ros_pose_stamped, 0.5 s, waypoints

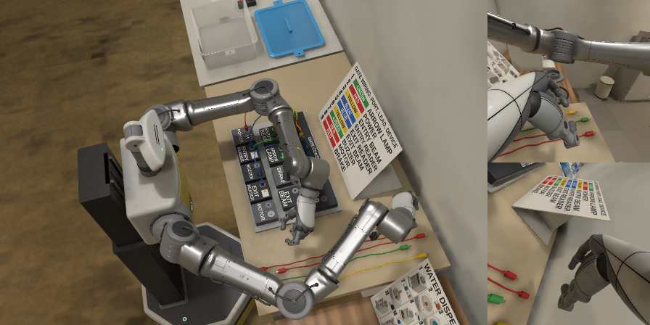R 826 -288 982, 55 -5 -84, 21 97 8, 18, tips 16 26 123, 18 75 124, 7 47 80, -11 43 71. L 414 -254 996, -65 -6 -76, -5 100 -4, 18, tips 16 -27 122, 17 -75 123, 6 -47 81, -11 -44 72. Base. Camera 319 -890 2399, 2 56 -83, 97 -22 -13
right_pose: {position: {x: 0.8263, y: -0.2876, z: 0.9824}, orientation: {x: 0.114, y: 0.951, z: 0.007, w: 0.286}}
right_gripper: {position: 0.0183}
right_thumb: {thumb_x: 0.0157, thumb_y: 0.0265, thumb_z: 0.1226}
right_index: {index_x: 0.0177, index_y: 0.0747, index_z: 0.1238}
right_middle: {middle_x: 0.0068, middle_y: 0.0472, middle_z: 0.0802}
right_ring: {ring_x: -0.0107, ring_y: 0.0435, ring_z: 0.0714}
left_pose: {position: {x: 0.4140, y: -0.2542, z: 0.9957}, orientation: {x: 0.016, y: -0.938, z: 0.028, w: 0.347}}
left_gripper: {position: 0.0178}
left_thumb: {thumb_x: 0.0158, thumb_y: -0.0271, thumb_z: 0.1222}
left_index: {index_x: 0.0174, index_y: -0.0748, index_z: 0.1234}
left_middle: {middle_x: 0.0062, middle_y: -0.0475, middle_z: 0.0807}
left_ring: {ring_x: -0.0113, ring_y: -0.0438, ring_z: 0.0716}
base: {forward: 0.0000, left: 0.0000, turn_left: 0.000}

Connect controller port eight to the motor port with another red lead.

right_pose: {position: {x: 0.8706, y: -0.3108, z: 0.8638}, orientation: {x: 0.093, y: 0.902, z: -0.007, w: 0.421}}
right_thumb: {thumb_x: 0.0158, thumb_y: 0.0264, thumb_z: 0.1226}
right_index: {index_x: 0.0175, index_y: 0.0743, index_z: 0.1236}
right_middle: {middle_x: 0.0060, middle_y: 0.0473, middle_z: 0.0804}
right_ring: {ring_x: -0.0107, ring_y: 0.0435, ring_z: 0.0715}
left_pose: {position: {x: 0.3905, y: -0.3038, z: 0.8635}, orientation: {x: -0.005, y: -0.939, z: 0.023, w: 0.343}}
left_gripper: {position: 0.0184}
left_thumb: {thumb_x: 0.0158, thumb_y: -0.0266, thumb_z: 0.1222}
left_index: {index_x: 0.0173, index_y: -0.0740, index_z: 0.1234}
left_middle: {middle_x: 0.0063, middle_y: -0.0482, middle_z: 0.0810}
left_ring: {ring_x: -0.0113, ring_y: -0.0438, ring_z: 0.0720}
base: {forward: 0.0002, left: -0.0001, turn_left: 0.000}
